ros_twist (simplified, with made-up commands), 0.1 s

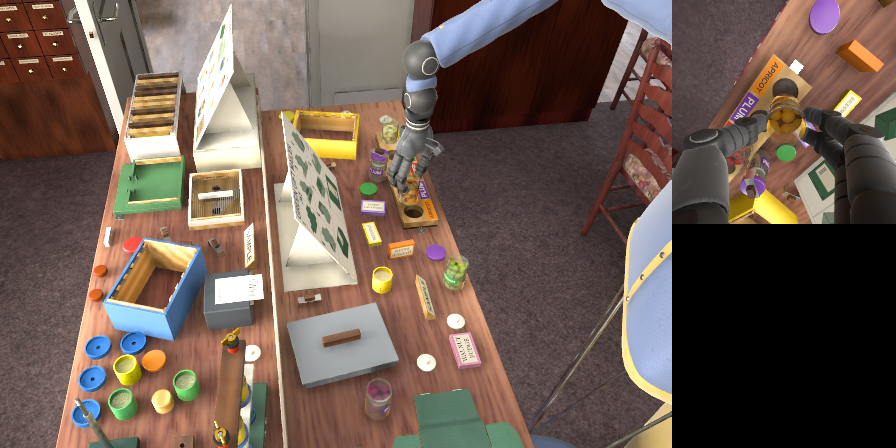R 628 -457 915, 0 -1 -100, 43 90 -1, 43, tips 0 -33 176, 15 34 178, -15 32 178. Base. Camera 384 724 1956, 26 -65 -72, -93 -37 0

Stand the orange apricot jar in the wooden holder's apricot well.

twist: {linear: {x: -0.051, y: 0.022, z: -0.040}, angular: {x: 0.00, y: 0.00, z: 0.00}}
gripper: {position: 0.028}
thumb: {thumb_x: 0.000, thumb_y: 0.000, thumb_z: 0.000}
index: {index_x: 0.000, index_y: 0.000, index_z: 0.000}
middle: {middle_x: 0.000, middle_y: 0.000, middle_z: 0.000}
cmd_vel: {linear: {x: 0.000, y: 0.000}, angular: {z: 0.00}}
